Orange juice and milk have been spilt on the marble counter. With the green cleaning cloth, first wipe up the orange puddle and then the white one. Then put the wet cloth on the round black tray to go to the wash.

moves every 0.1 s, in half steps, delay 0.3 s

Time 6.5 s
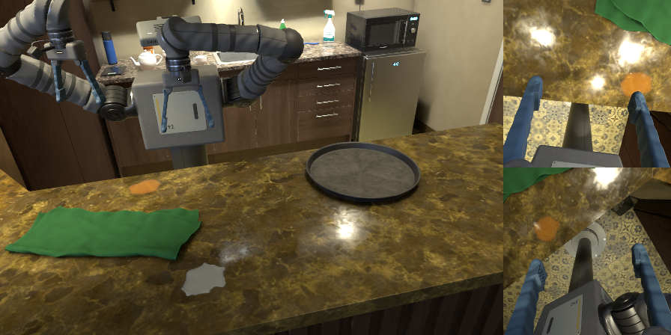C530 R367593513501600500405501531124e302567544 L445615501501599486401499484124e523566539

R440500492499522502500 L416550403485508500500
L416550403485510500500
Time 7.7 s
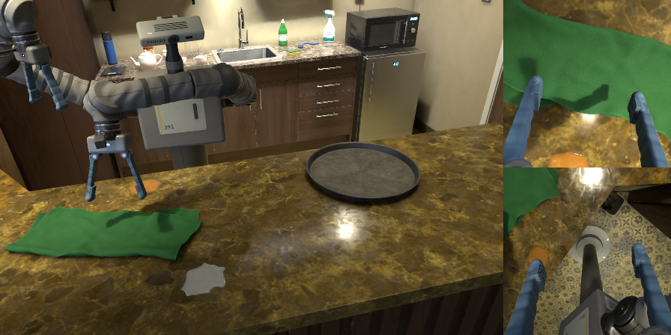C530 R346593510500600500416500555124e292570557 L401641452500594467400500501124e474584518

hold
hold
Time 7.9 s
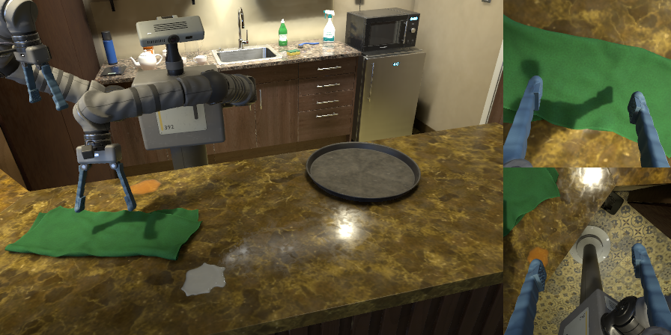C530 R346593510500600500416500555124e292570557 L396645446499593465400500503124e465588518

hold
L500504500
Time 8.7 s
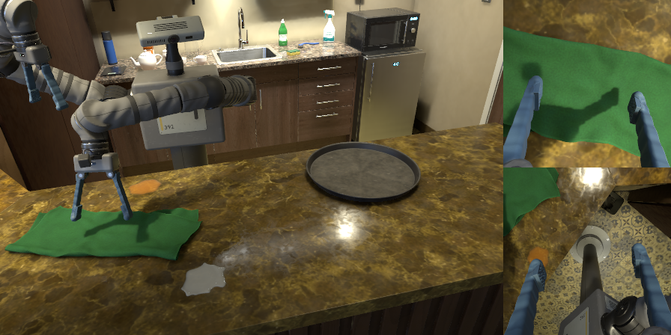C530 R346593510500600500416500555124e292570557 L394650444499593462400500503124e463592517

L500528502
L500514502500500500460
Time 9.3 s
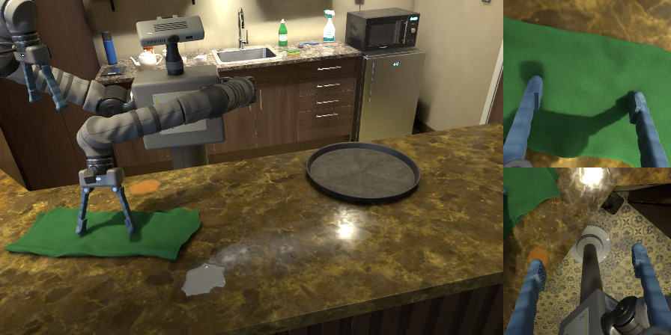C530 R346593510500600500416500555124e292570557 L394660444499593462400500503119e465598515

L499502504500500500490
L499502504502500500490
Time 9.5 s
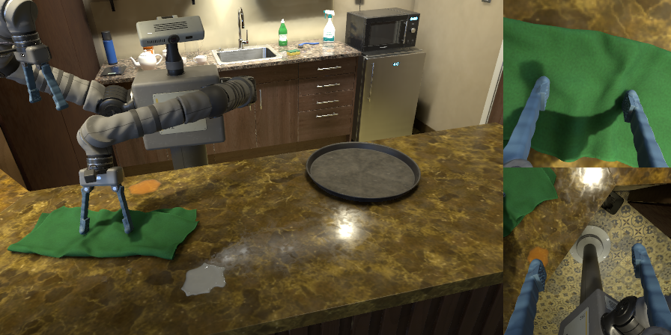C530 R346593510500600500416500555124e292570557 L394660444499593462400500503114e465598515

L500502502502500500490
L500502500500500500490
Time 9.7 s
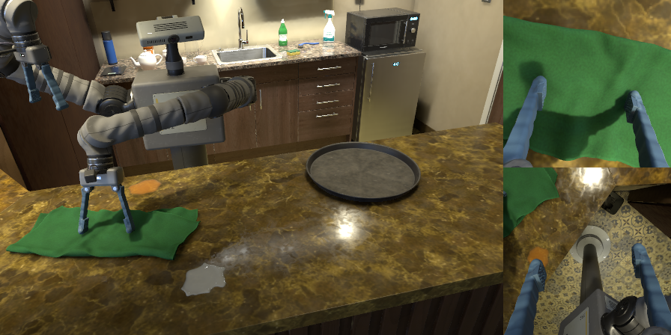C530 R346593510500600500416500555124e292570557 L394660444499592462400500503114e465598515

L500502500500500500490
L500502500500500500490
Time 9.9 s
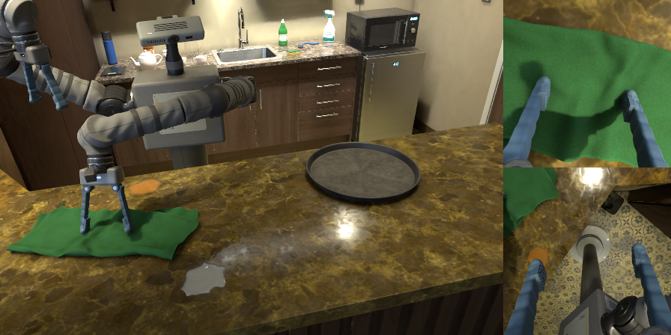C530 R346593510500600500416500555124e292570557 L394659445499593462400500503104e465598515

hold
L498502500500500500490
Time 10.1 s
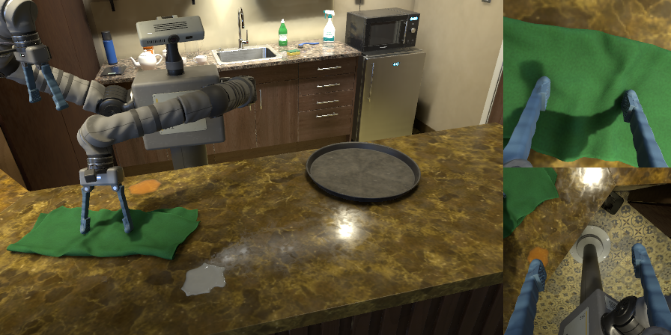C530 R346593510500600500416500555124e292570557 L394659445499593462400500503104e465598515

L498504500500500500490
L498504500500500500490
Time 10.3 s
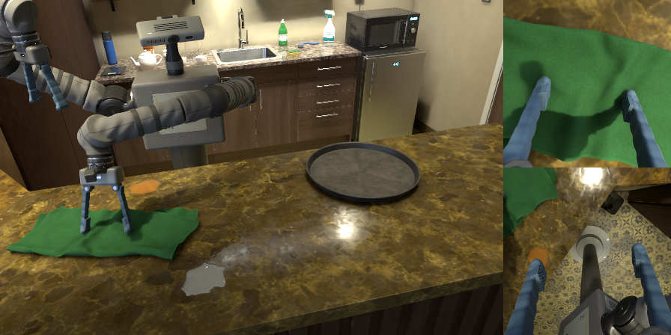C530 R346593510500600500416500555124e292570557 L394659445499593462400500503096e465597515

L500504500500500500490
L500504500500500500490
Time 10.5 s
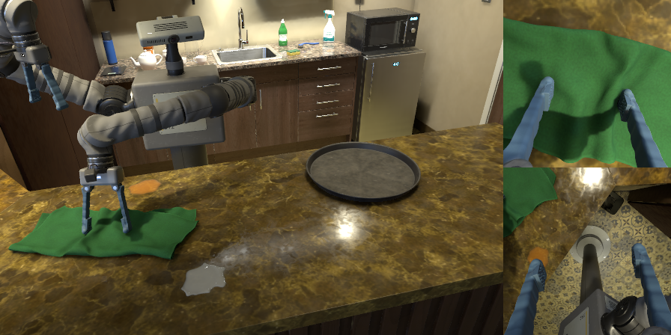C530 R346593510500600500416500555124e292570557 L394659445499593462400500503094e465597515

L500504500500500500490
L498506500502500500490
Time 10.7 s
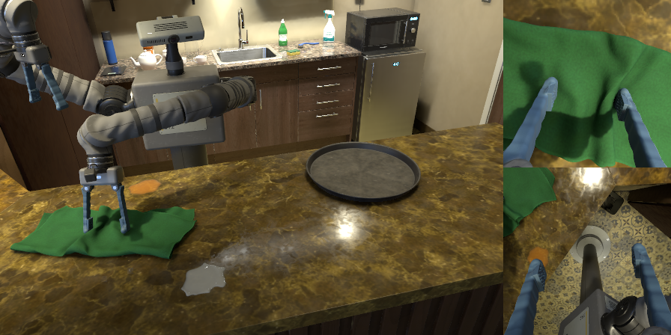C530 R346593510500600500416500555124e292570557 L394659445499593462400500503084e465597515

L498506500502500500490
L499506502500500500490
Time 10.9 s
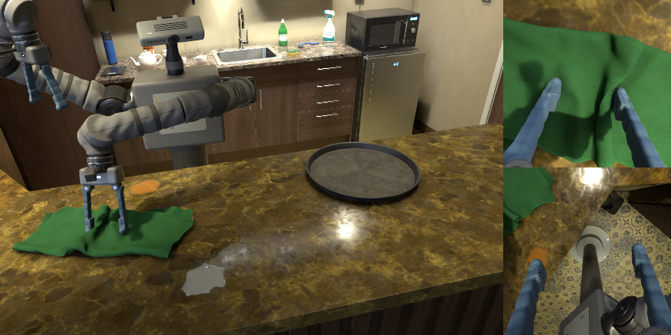C530 R346593510500600500416500555124e292570557 L394659445499592462400500503074e465597515

L500506502500500500490
L500506500500500500490
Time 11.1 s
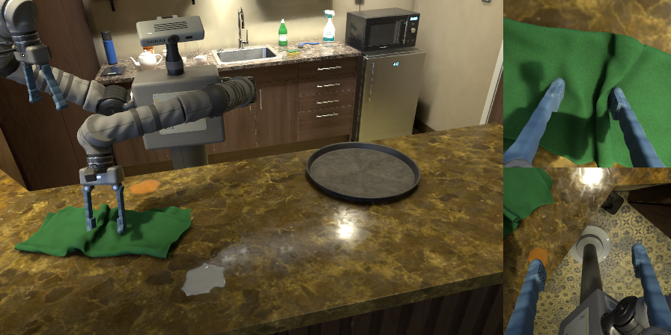C530 R346593510500600500416500555124e292570557 L394659445499593462400500503064e465597515

L500506500502500500490
L498506500500502500490
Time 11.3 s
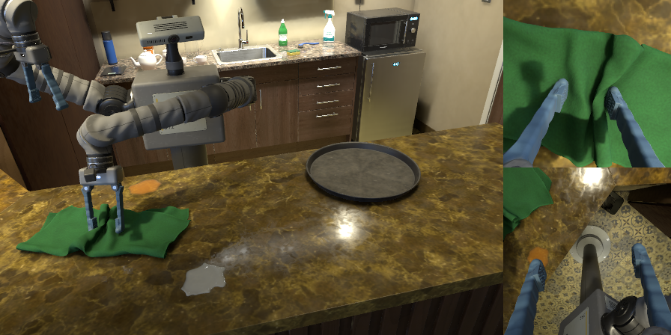C530 R346593510500600500416500555124e292570557 L394659445499593462400500503054e465597515

L500504500500500500490
L500504500500500500490
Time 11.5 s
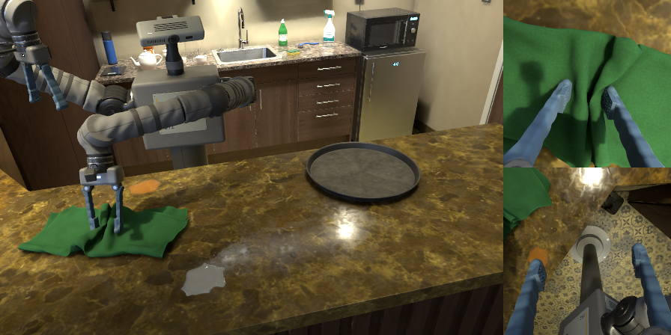C530 R346593510500600500416500555124e292570557 L394659445499593462400500503045e465597515

L500504500500500500490
L498504500500500500490
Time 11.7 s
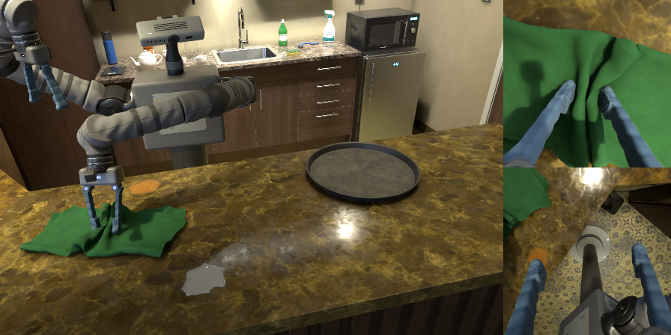C530 R346593510500600500416500555124e292570557 L394659445499593462400500503035e465597515

L498504500500500500490
L500502500500500500491
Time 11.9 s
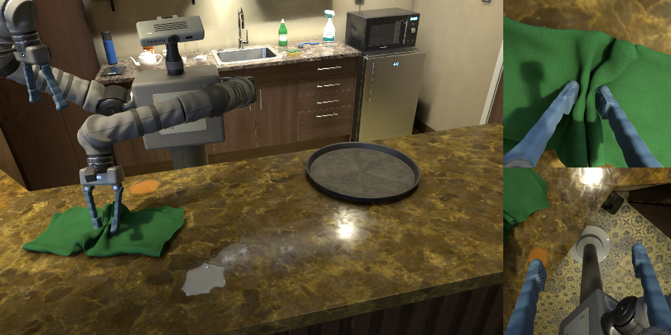C530 R346593510500600500416500555124e292570557 L394659445499593462400500503025e465597515

L500502500500500500492
L500502500500500500493
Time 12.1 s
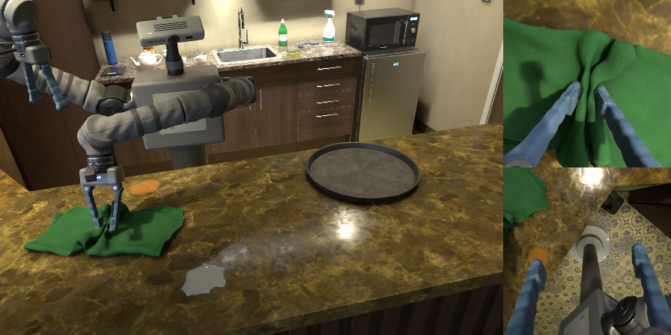C530 R346593510500600500416500555124e292570557 L394660445499593462400500503016e465597515

L498502500500502500494
L498502500502502500494
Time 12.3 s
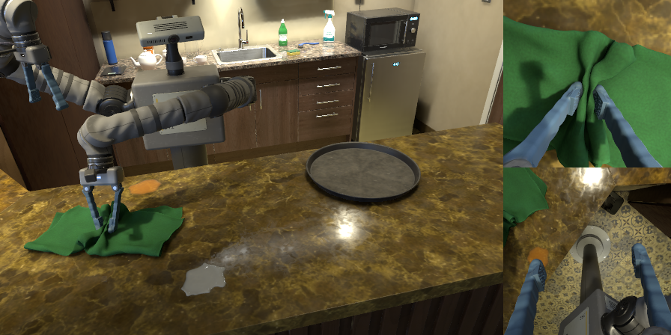C530 R346593510500600500416500555124e292570557 L394660445499593462400500503013e465597515

hold
hold
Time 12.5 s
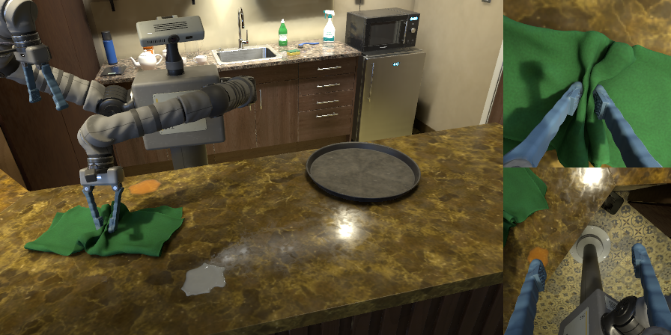C530 R346593510500600500416500555124e292570557 L394659445499593462400500503012e465597515

L500502500500500500500
hold
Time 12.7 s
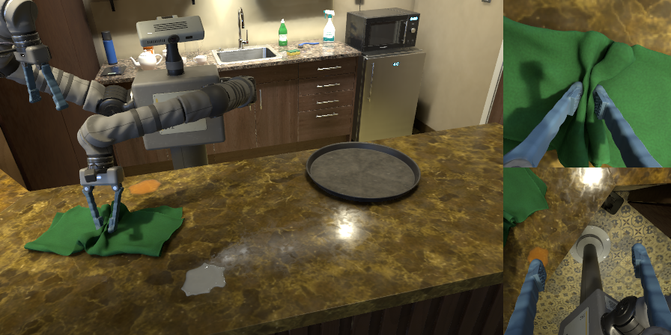C530 R346593510500600500416500555124e292570557 L394659445499593462400500503012e465597515

hold
hold
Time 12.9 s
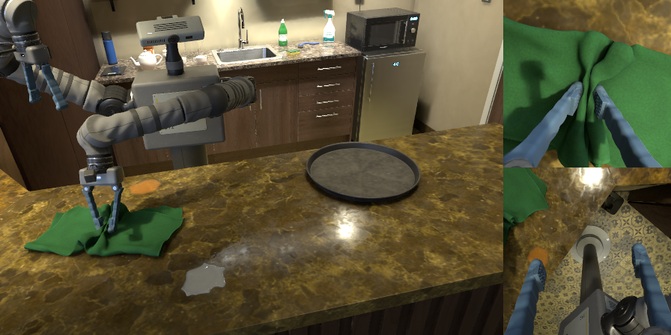C530 R346593510500600500416500555124e292570557 L394660445499593463400500503012e465597515

hold
hold
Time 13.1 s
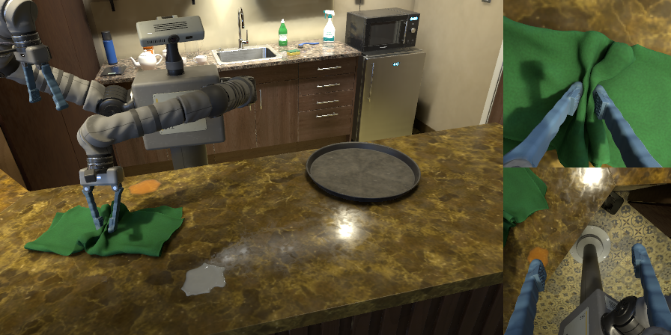C530 R346593510500600500416500555124e292570557 L394660445499593463400500503012e465597515

L500480508502500500500
L502454518506500500500
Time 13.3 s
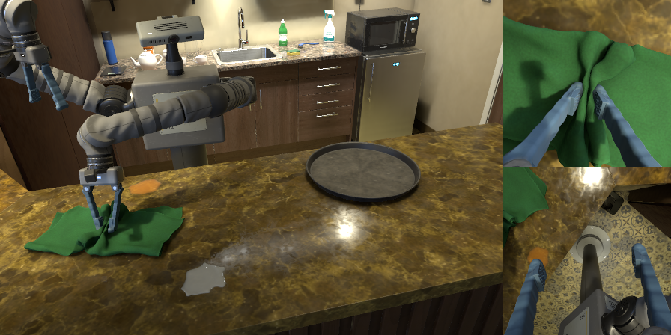C530 R346593510500600500416500555124e292570557 L394660445499593462400500503012e465597515

L505420528510500500500
R500500500 L506398533512500499500
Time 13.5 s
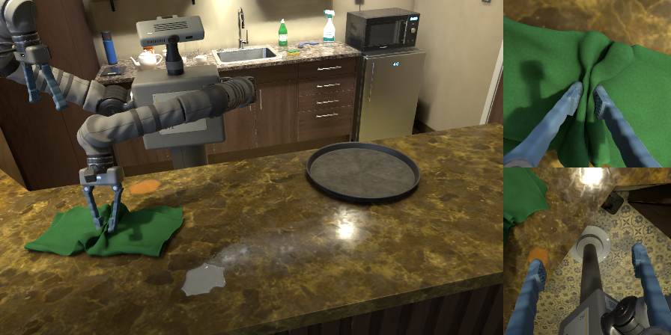C530 R346593510500600500416500555124e292570557 L394659445499593463400500503012e465597515

L507386537514500499500
L506384542515502500500
